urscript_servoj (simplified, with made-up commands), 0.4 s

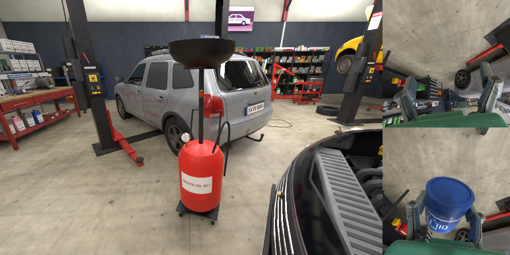R joints 147 14 36 99 -43 -54 47, 529 -160 1029, 21 0 -98, 0 100 0, 73. L joints 162 -6 10 113 -31 -19 48, 552 221 1040, 55 10 -83, -17 99 0, 116. Torso joints 233. Base. Camera 894 6039 1409, 22 -91 -36, -97 -23 -1
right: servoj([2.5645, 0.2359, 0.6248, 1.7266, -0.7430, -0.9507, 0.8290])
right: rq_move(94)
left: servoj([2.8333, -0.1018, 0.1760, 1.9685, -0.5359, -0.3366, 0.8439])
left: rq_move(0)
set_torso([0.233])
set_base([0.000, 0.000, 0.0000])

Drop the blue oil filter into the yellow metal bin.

right: servoj([2.5632, 0.2350, 0.6256, 1.7229, -0.7420, -0.9532, 0.8274])
right: rq_move(115)
left: servoj([2.8304, -0.1008, 0.1757, 1.9657, -0.5360, -0.3377, 0.8430])
set_base([0.043, -0.001, 0.0033])
